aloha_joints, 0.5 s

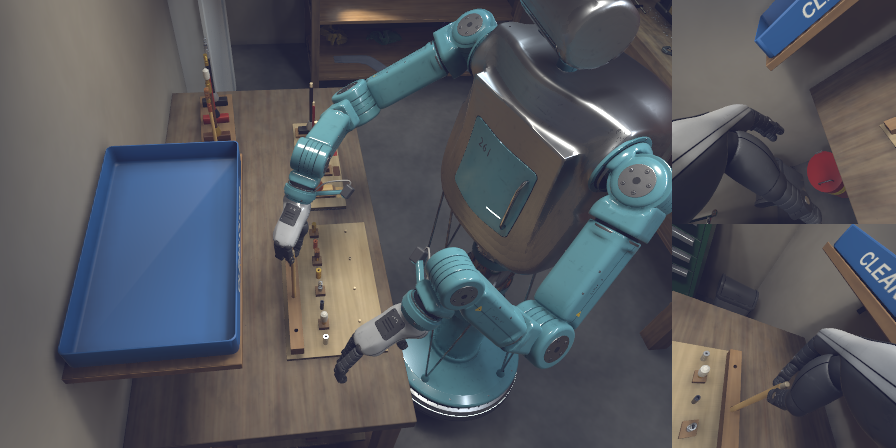R joints 56 20 -52 87 44 -70 13, 558 -61 198, 0 0 -100, 81 59 0, 0, tips 15 34 124, 16 53 125, 6 44 67. L joints 43 17 -10 108 18 -106 15, 537 247 293, 0 0 -100, -100 0 0, 96, tips 15 12 123, 21 -106 124, 4 -106 125. Torso joints 395. Base. Camera 782 552 1104, -30 -56 -77, -90 43 4
[0.747, 0.297, -0.176, 1.878, 0.310, -1.849, 0.259, 1.00, 0.015, 0.012, 0.123, 0.021, -0.106, 0.124, 0.004, -0.106, 0.125, 0.975, 0.353, -0.902, 1.514, 0.764, -1.230, 0.221, 0.00, 0.015, 0.034, 0.124, 0.016, 0.053, 0.125, 0.006, 0.044, 0.067, 0.395, 0.000, 0.000, 0.000]

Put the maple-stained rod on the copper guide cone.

[0.747, 0.297, -0.176, 1.878, 0.310, -1.849, 0.259, 1.00, 0.015, 0.012, 0.123, 0.021, -0.106, 0.124, 0.004, -0.106, 0.125, 0.983, 0.355, -0.898, 1.524, 0.770, -1.244, 0.225, 0.00, 0.016, 0.047, 0.120, 0.018, 0.040, 0.121, 0.006, 0.045, 0.063, 0.395, 0.000, 0.000, 0.000]
